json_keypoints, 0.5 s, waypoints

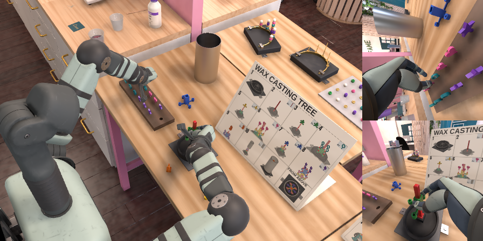R 543 155 118, -2 78 -63, 100 1 -1, 6, tips 13 26 105, 14 50 105, 5 38 53, -8 36 47. L 535 495 64, -7 50 -86, -99 -15 0, 6, tips 12 -26 105, 13 -52 105, 5 -37 62, -8 -34 56. Base. Camera 65 -477 1093, 36 54 -76, 84 -54 1
{"right": {"points": [544.5, 61.7, 193.5, 529.6, 155.0, 118.5, 555.4, 155.2, 118.1], "thumb": [13.4, 25.6, 104.6], "index": [13.6, 50.1, 105.4], "middle": [5.3, 37.8, 52.7], "ring": [-8.3, 35.8, 47.2]}, "left": {"points": [543.6, 435.8, 167.7, 521.9, 493.4, 63.9, 547.4, 497.4, 64.0], "thumb": [12.2, -26.1, 104.7], "index": [13.0, -52.2, 105.3], "middle": [5.1, -36.7, 62.4], "ring": [-8.4, -33.8, 55.7]}, "base": [0.0, 0.0, 0.000]}

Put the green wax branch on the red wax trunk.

{"right": {"points": [543.8, 61.0, 141.1, 532.6, 154.4, 66.0, 552.6, 154.5, 65.7], "thumb": [14.6, 34.5, 101.6], "index": [14.7, 42.1, 103.4], "middle": [5.3, 37.8, 52.6], "ring": [-8.3, 35.9, 47.2]}, "left": {"points": [543.3, 435.6, 167.8, 521.6, 493.4, 64.1, 547.0, 497.3, 64.2], "thumb": [12.2, -26.2, 104.7], "index": [13.1, -53.1, 105.0], "middle": [5.0, -36.4, 63.0], "ring": [-8.4, -33.8, 56.4]}, "base": [0.1, 0.1, 0.000]}
